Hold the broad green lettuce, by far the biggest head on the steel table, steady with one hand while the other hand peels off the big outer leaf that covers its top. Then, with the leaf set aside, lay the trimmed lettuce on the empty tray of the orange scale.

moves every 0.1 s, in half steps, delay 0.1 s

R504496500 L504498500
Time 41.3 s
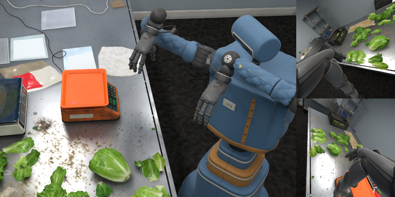C540 R511758621500600500440500420096t517487622i529606624m506607625r482607621e517761698 L571760546500600500560500580096t517513622i529394623m506393625r482393621e647720516

hold
Rr501490501
Rr504458495
Rr505437468
Rr503450449
Rr501479455
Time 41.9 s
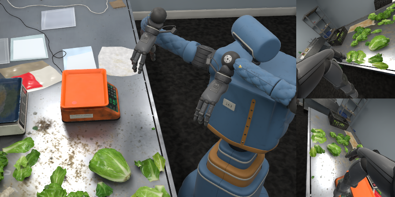C540 R511758621500600500440500420096t517487622i529606624m506607625r486561613e517761698 L571760546500600500560500580096t517513622i529394623m506393625r482393621e647720516

hold
Rr500500492
hold
R496496487r500500499 L489494493503500504500
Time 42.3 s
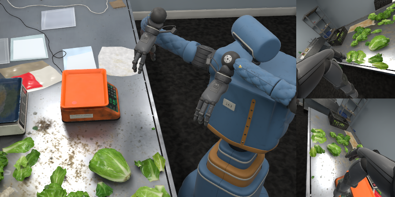C540 R511758621500600500440500420096t517487622i529606624m506607625r487540568e517761698 L571760546500600500560500580096t517513622i529394623m506393625r482393621e647720516

R482492468498500500500 L466490480511502511500
R470490448 L446488467518502518500
R464488435498502500500 L432488461523502523500
R461486429496502500500e478470453 L427486459525504525500
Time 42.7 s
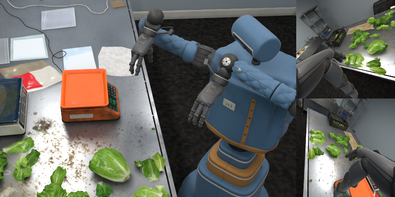C540 R507757614501600499440500420096t517487622i529606624m506607625r487540567e514759693 L564759542493599508561498579096t517513622i529394623m506393625r482393621e646724514

R459484428e481466455 L425484458525504527500
R458484430496500501500e484462454 L425484458523502527500
R459484428e482468449 L425486458523502527500
R457484428496502500500 L422484460525504527500
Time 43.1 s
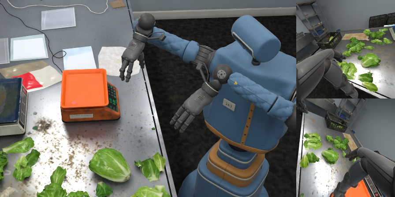C540 R499755601502600498439499421096t517487622i529606623m506607625r487540567e510752683 L548756535478594524563495578096t517513622i529394623m506393625r482393621e644733510

R459486428496502500500 L425486458525504527500
R459486428496502500500 L423486458525502527500
R459484426496500501500 L422486460525502527500
R459486426496500501500 L422486462525504527500e454534527
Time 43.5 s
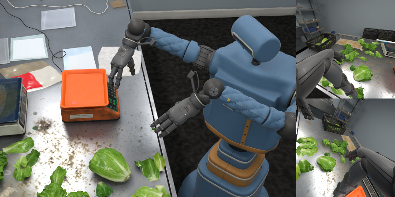C540 R488752582503600496438498421096t517487622i529606623m506607625r487540567e506745671 L528753525460581543566493575096t517513622i529394623m506393625r482393621e637742511

R459486428496502500500 L422488462525504527500e443524539
R460486433496502500500e500472437 L425500471523502525500e438520549
R463486439496500501500e503474440 L427522485520502521500e436518565
R468486446496500501500e503482440 L441540505512500516500e449518554
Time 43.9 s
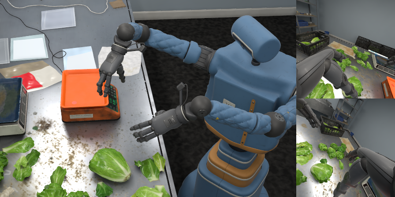C540 R478750566504600493438497422096t517487622i529606623m506607625r487540567e506739657 L510751517448563558570492571096t517513622i529394623m506393625r482393621e626747518

R472488448e504488438 L459550521e465522536
R476488453496502500500 L477550525e479522520
R481488459 L485548524e484520516
R487492474 L492532519
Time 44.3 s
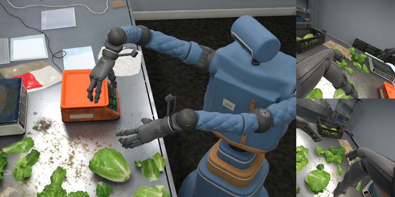C540 R471748555504600491438496422096t517487622i529606623m506607625r487540567e507736645 L499761519444556561570493571096t517513622i529394623m506393625r482393621e618751526

L501510512
hold
hold
hold
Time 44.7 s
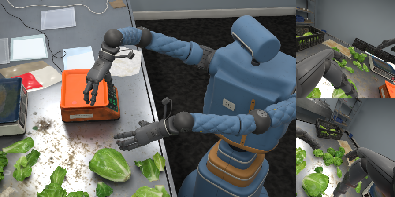C540 R468747551504599491437495422096t517487622i529606623m506607625r487540567e507735641 L497766521444556561570493571096t517513622i529394623m506393625r482393621e618753527

hold
hold
R506494501 L510496503
R508492501 L512494503
hold
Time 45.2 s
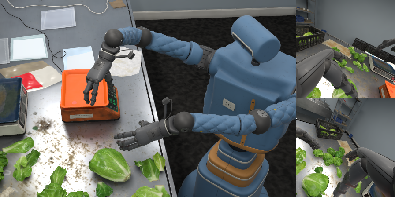C540 R468747551504599490437495422096t517487622i529606623m506607625r487540567e507735641 L498766521444556561570493571096t517513622i529394623m506393625r482393621e618753526

hold
hold
hold
R502502500 L506502503
R502512498e502502496 L506512503e494528497
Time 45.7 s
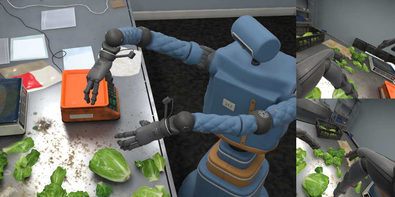C540 R469747551504599490437495422096t517487622i529606623m506607625r487540567e507734641 L498766521444556561570493571096t517513622i529394623m506393625r482393621e618753525

R502524498e502508498 L506524501e493548489
R502534498e498520500 L504536499502500500500e494560485
R502540500e496528501 L504540499e494562483
R504546502500500500500e494532503 L504548500e494568481
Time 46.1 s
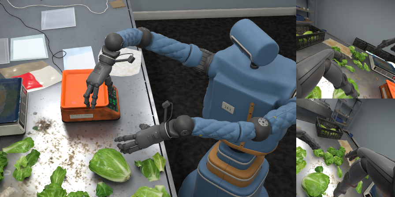C540 R468752551504599491437495422096t517487622i529606623m506607625r487540567e507736642 L498771521444556561570493571096t517513622i529394623m506393625r482393621e618761523

R504546500e494534499 L506546503e494566481
R504540500e495534495 L506542503e494558483
R504532500e495532495 L504532500e494550485
R504534500e495534493 L504534500e492554485
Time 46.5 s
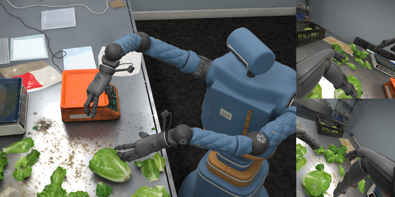C540 R468763551504600491437495422096t517487622i529606623m506607625r487540567e506744644 L498782521444556561570493571096t517513622i529394623m506393625r482393621e618775517

R502538500e493538493 L506538503e492558483
R502540500e493538495 L504542502e492560485
R504536500e493536495 L504536500e492556487
R504534502502500500500e493536493 L506534501e492554487
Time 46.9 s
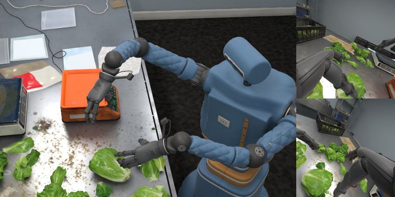C540 R468772550504600491437495422096t517487622i529606623m506607625r487540567e504751644 L498791521444556561570493571096t517513622i529394623m506393625r482393621e617787513

R504532502e493534493 L506534501e492552487
R504530500500500500500e493534493 L504532502e489550489
R504534500e493536495 L504532502e489552489
R504534500e493536495 L504534502e489554489
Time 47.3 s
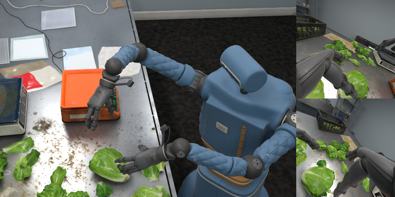C540 R468780550504600491437496422096t517487622i529606623m506607625r487540567e503759645 L498799521444556561570492571096t517513622i529394623m506393625r482393621e617798509

R504532500e493534495 L504532500502500500500e489552489
R504530500e493534495 L504530500e487550488
R504532502e493536495 L504532502500500500500e487556488
R504536502e493538495 L504536502e487562488
